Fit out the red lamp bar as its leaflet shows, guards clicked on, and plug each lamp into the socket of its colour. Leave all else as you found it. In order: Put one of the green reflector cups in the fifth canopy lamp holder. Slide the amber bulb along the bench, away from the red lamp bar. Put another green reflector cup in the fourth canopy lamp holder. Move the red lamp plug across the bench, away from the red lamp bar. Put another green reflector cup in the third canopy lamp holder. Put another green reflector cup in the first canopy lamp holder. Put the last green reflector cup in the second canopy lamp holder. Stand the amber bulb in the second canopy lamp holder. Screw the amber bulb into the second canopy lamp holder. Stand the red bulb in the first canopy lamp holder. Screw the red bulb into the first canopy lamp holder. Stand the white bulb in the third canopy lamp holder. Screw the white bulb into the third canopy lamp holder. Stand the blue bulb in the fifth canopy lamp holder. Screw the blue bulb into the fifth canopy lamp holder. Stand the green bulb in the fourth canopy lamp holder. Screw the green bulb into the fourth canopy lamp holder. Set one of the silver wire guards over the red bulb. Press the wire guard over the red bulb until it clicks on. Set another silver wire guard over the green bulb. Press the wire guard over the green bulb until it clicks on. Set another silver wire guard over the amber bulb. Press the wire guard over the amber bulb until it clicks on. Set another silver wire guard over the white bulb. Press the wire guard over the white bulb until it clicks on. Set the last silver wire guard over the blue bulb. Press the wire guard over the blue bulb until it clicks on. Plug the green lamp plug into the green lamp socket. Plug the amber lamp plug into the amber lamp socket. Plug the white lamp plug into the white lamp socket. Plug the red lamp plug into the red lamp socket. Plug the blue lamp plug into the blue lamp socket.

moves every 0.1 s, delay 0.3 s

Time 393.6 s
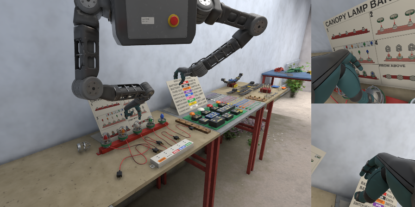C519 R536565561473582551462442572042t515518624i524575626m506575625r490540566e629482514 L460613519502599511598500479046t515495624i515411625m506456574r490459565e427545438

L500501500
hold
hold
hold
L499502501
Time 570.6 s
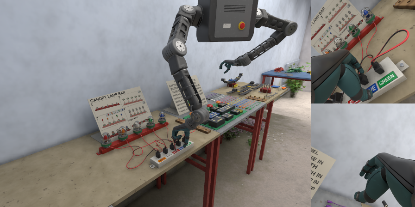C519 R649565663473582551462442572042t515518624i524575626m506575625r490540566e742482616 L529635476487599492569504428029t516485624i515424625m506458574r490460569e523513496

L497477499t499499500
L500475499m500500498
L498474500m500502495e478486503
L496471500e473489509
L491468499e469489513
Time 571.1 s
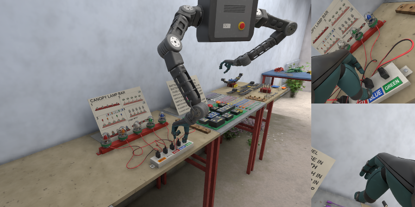C519 R649565663473582551462442572042t515518624i524575626m506575625r490540566e742482616 L529628477486599492569504428029t516483624i515424625m506454579r490460566e516507495

L487464498e467485515
L481460499e465484518
L476455499e465479518
L473454499e466477520
L472453498e469475520
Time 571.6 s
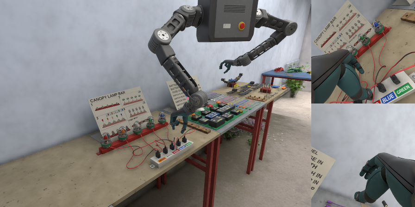C519 R649565663473582551462442572042t515518624i524575626m506575625r490540566e742482616 L526613477487599493569504428028t515483624i515424625m506456575r490460566e503500499

L474458499500500501500e474478519
L478464498e479481517
L484473499e485488514
L489482500500500500500e490491510
L494490500
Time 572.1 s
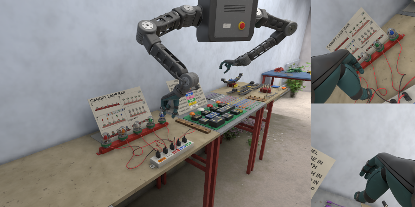C519 R649565663473582551462442572042t515518624i524575626m506575625r490540566e742482616 L513590476486599492569504428028t515483624i515424625m506456575r490460566e486489509

L498496500
hold
hold
hold
hold
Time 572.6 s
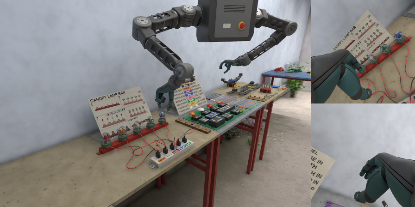C519 R649565663473582551462442572042t515518624i524575626m506575625r490540566e742482616 L508581475486599492569504428028t515483624i515424625m506456575r490460566e481484513

hold
hold
hold
hold
hold
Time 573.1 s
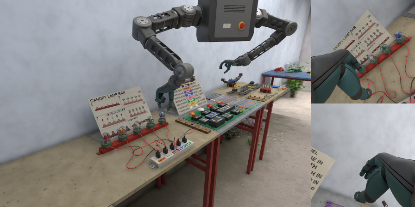C519 R649565663473582551462442572042t515518624i524575626m506575625r490540566e742482616 L508581476486599492569504428028t515483624i515424625m506456575r490460566e481484513

hold
hold
hold
hold
hold
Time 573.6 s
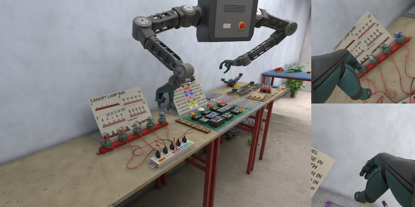C519 R649565663473582551462442572042t515518624i524575626m506575625r490540566e742482616 L508581476486599492569504428028t515483624i515424625m506456575r490460566e481484513

done
